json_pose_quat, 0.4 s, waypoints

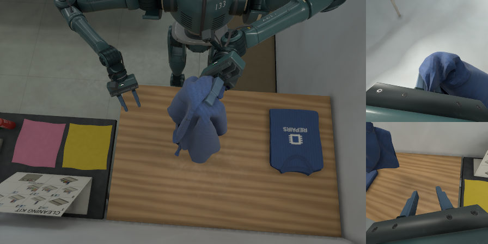R 484 -267 1151, 65 29 -70, 42 -91 1, 45. L 575 9 1546, 89 -34 30, 7 -56 -82, 6. Base. Camera 731 -31 2018, -22 -2 -98, -7 100 -1
{"right": {"position": [0.484, -0.267, 1.151], "rotation": [0.080, -0.901, -0.197, -0.377], "gripper": 0.045}, "left": {"position": [0.575, 0.009, 1.546], "rotation": [0.270, -0.450, 0.381, -0.761], "gripper": 0.006}, "base": [0.000, 0.000, 0.000]}

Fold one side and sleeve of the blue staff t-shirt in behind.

{"right": {"position": [0.467, -0.285, 1.147], "rotation": [0.066, -0.917, -0.174, -0.353]}, "left": {"position": [0.539, -0.030, 1.496], "rotation": [0.268, -0.459, 0.397, -0.748], "gripper": 0.005}}
